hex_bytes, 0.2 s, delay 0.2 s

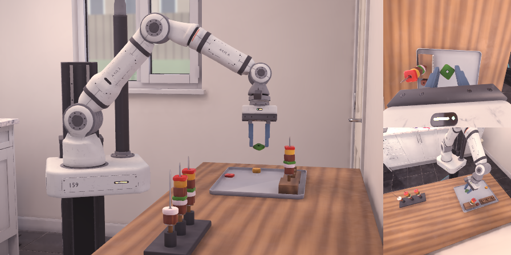R 216 267 1743, -3 97 -22, -100 0 10, 38. Base. Camera 432, 0 12 99, 100 0 0

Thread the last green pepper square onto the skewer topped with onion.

A3A86A7AC7417A8C83A95800800800
